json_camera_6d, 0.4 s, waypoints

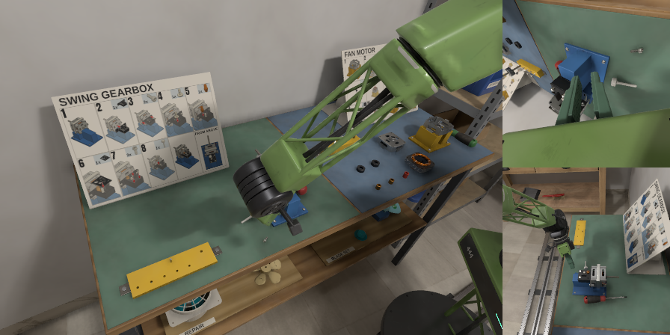R 76 104 791, 23 28 93, -62 78 -8, 18. Base. Camera 680, 8 -74 -67
{"arm": {"position": [0.076, 0.104, 0.791], "rotation": [0.749, 0.562, -0.351, -0.622, 0.778, -0.081], "gripper": 0.018}, "base": [0.000, 0.000, 0.000]}

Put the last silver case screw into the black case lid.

{"arm": {"position": [0.062, 0.135, 0.790], "rotation": [0.154, 0.800, -0.581, -0.980, 0.199, 0.015], "gripper": 0.018}, "base": [0.000, 0.000, -0.001]}
